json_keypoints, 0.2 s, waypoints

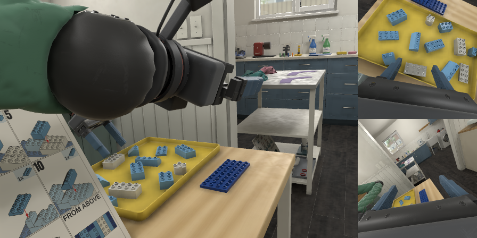R 827 -321 276, 40 91 -12, 85 -41 -33, 110. L 524 -21 57, 62 -9 -78, -15 -99 0, 78. Base. Camera 851 -747 314, -19 95 -24, 98 17 -7
{"right": {"points": [778.8, -430.2, 289.9, 771.4, -294.1, 297.2, 881.6, -347.9, 254.0]}, "left": {"points": [450.4, -10.4, 151.2, 516.9, -69.8, 57.2, 531.6, 27.1, 57.4]}, "base": [0.0, 0.0, 0.000]}

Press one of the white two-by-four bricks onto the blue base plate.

{"right": {"points": [778.8, -430.2, 290.0, 771.5, -294.1, 297.1, 881.7, -347.9, 254.1]}, "left": {"points": [450.1, -10.0, 151.8, 516.6, -69.4, 57.7, 531.3, 27.5, 57.9]}, "base": [0.0, -0.1, 0.000]}
